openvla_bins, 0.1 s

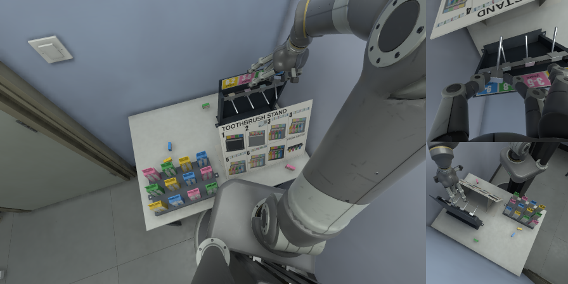R 259 -257 733, 3 20 98, -100 0 3, 24, tips 0 -26 176, 30 108 169, 0 22 178, -30 109 169. Base. Head 14 64. Camera 881, 0 -43 -90

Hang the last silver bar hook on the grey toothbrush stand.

137 121 138 126 118 108 16 128 128 128 128 128 128 128 128 128 128 128 128 128 128 128 128 128
